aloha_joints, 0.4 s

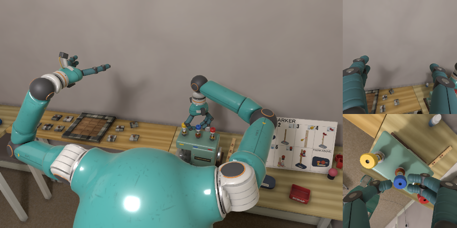R joints 100 41 -62 85 86 -99 117, 535 -65 219, 0 -1 -100, 61 -79 0, 28, tips 0 -23 129, 12 22 131, -12 22 131. L joints 38 71 52 142 -110 84 -55, 416 342 567, 98 -17 -7, -17 -99 -2, 126, tips 0 75 145, 12 -74 147, -12 -74 147. Torso joints 429. Base. Camera -401 -199 985, 78 22 -59, 24 -97 -4
[0.656, 1.245, 0.904, 2.477, -1.922, 1.466, -0.954, 1.00, 0.000, 0.075, 0.145, 0.012, -0.074, 0.147, -0.012, -0.074, 0.147, 1.746, 0.711, -1.076, 1.477, 1.498, -1.731, 2.040, 0.22, 0.000, -0.023, 0.129, 0.012, 0.022, 0.131, -0.012, 0.022, 0.131, 0.429, 0.000, 0.000, 0.000]

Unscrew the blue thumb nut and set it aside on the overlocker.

[0.655, 1.244, 0.901, 2.478, -1.924, 1.465, -0.953, 1.00, 0.000, 0.075, 0.145, 0.012, -0.074, 0.147, -0.012, -0.074, 0.147, 1.736, 0.699, -1.060, 1.465, 1.484, -1.746, 2.800, 0.13, 0.000, -0.018, 0.130, 0.012, 0.015, 0.131, -0.012, 0.015, 0.131, 0.430, 0.000, 0.000, 0.000]
